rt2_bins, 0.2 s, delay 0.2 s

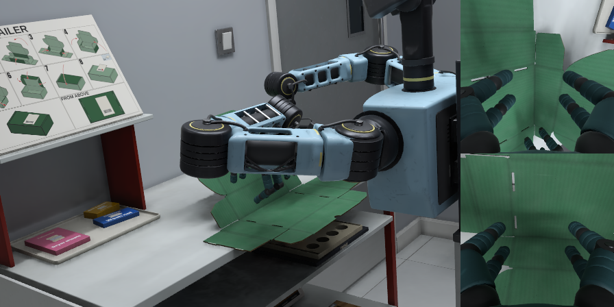R 449 -62 941, -1 -2 -100, -10 99 -2, 79, tips 19 -48 131, 19 47 132, -19 47 132, -19 -48 132. L 430 127 949, 54 -3 -84, 84 5 54, 60, tips 18 39 125, 19 -38 126, -19 -38 126, -19 39 128. Base. Camera -520 1226 1412, 65 -72 -25, -75 -65 -11

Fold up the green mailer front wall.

0 127 129 128 128 128 128 71 128 128 128 128 128 128 128 128 128 128 128 128 127 128 128 128 128 128 106 128 128 128 128 128 128 128 128 128 128 128 128 128 128 128
